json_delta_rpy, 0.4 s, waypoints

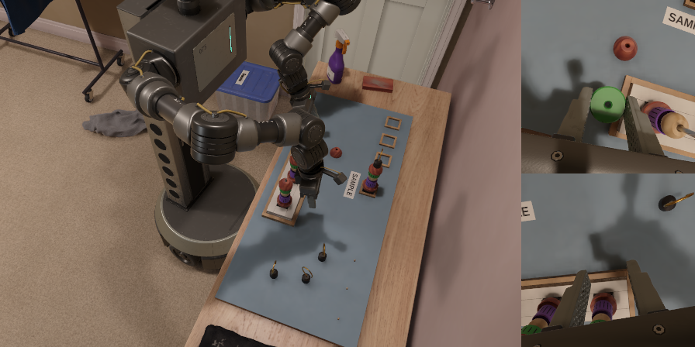R 594 -197 160, 15 5 -99, 28 -96 -1, 41. L 448 98 131, 41 11 -91, 26 -97 0, 35. Camera 825 -878 1236, -31 51 -81, 86 52 0

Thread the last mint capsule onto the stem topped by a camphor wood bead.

{"right": {"position": {"x": 73.9, "y": -127.9, "z": -30.9}, "rotation": {"roll": -2.4, "pitch": 7.2, "yaw": 3.0}, "grip": 0.31}, "left": {"position": {"x": -10.0, "y": -70.0, "z": 71.1}, "grip": 0.28}}
